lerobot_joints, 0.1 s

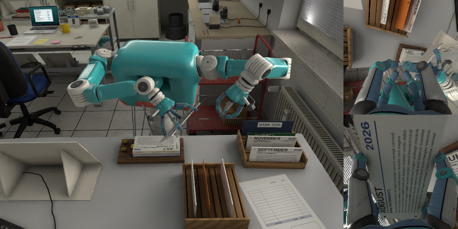R joints 91 17 -62 98 -113 57 84, 406 191 951, 20 72 -67, -91 -13 -40, 126, tips 0 -82 117, 82 0 117, 0 80 118, -83 0 116. L joints 59 93 -28 105 -54 90 18, 410 351 1023, 8 -47 -88, 94 -25 22, 18, tips 0 16 123, 16 0 123, 0 -16 123, -16 0 123. Torso joints 321. Base. Camera 1230 325 1583, -80 -17 -57, -19 98 -2
{"right_j1.pos": 90.9, "right_j2.pos": 17.2, "right_j3.pos": -62.1, "right_j4.pos": 97.7, "right_j5.pos": -112.5, "right_j6.pos": 57.1, "right_j7.pos": 83.9, "right_grip.pos": 100, "right_thumb_x.pos": 0.0, "right_thumb_y.pos": -82.0, "right_thumb_z.pos": 117.4, "right_index_x.pos": 81.7, "right_index_y.pos": 0.0, "right_index_z.pos": 117.0, "right_middle_x.pos": 0.0, "right_middle_y.pos": 80.5, "right_middle_z.pos": 117.9, "right_ring_x.pos": -83.0, "right_ring_y.pos": 0.0, "right_ring_z.pos": 116.3, "left_j1.pos": 59.3, "left_j2.pos": 92.9, "left_j3.pos": -27.8, "left_j4.pos": 104.9, "left_j5.pos": -54.0, "left_j6.pos": 90.2, "left_j7.pos": 18.3, "left_grip.pos": 14, "left_thumb_x.pos": 0.0, "left_thumb_y.pos": 15.5, "left_thumb_z.pos": 122.8, "left_index_x.pos": 16.2, "left_index_y.pos": 0.0, "left_index_z.pos": 122.7, "left_middle_x.pos": 0.0, "left_middle_y.pos": -15.6, "left_middle_z.pos": 123.3, "left_ring_x.pos": -15.7, "left_ring_y.pos": 0.0, "left_ring_z.pos": 123.0, "t1.pos": 321.3, "forward.pos": 0.0, "left.pos": 0.0, "turn_left.pos": 0.0}

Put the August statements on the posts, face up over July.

{"right_j1.pos": 95.3, "right_j2.pos": 17.5, "right_j3.pos": -61.6, "right_j4.pos": 98.4, "right_j5.pos": -108.0, "right_j6.pos": 69.3, "right_j7.pos": 96.7, "right_grip.pos": 100, "right_thumb_x.pos": 0.0, "right_thumb_y.pos": -73.4, "right_thumb_z.pos": 121.1, "right_index_x.pos": 70.7, "right_index_y.pos": -1.0, "right_index_z.pos": 122.0, "right_middle_x.pos": -1.0, "right_middle_y.pos": 68.5, "right_middle_z.pos": 123.0, "right_ring_x.pos": -67.0, "right_ring_y.pos": -1.0, "right_ring_z.pos": 123.3, "left_j1.pos": 55.3, "left_j2.pos": 101.0, "left_j3.pos": -28.3, "left_j4.pos": 103.2, "left_j5.pos": -53.2, "left_j6.pos": 89.1, "left_j7.pos": 25.5, "left_grip.pos": 14, "left_thumb_x.pos": 0.0, "left_thumb_y.pos": 14.9, "left_thumb_z.pos": 123.0, "left_index_x.pos": 15.2, "left_index_y.pos": 0.0, "left_index_z.pos": 122.7, "left_middle_x.pos": 0.0, "left_middle_y.pos": -16.2, "left_middle_z.pos": 122.8, "left_ring_x.pos": -15.4, "left_ring_y.pos": 0.0, "left_ring_z.pos": 123.1, "t1.pos": 321.3, "forward.pos": 0.0, "left.pos": 0.0, "turn_left.pos": 0.0}
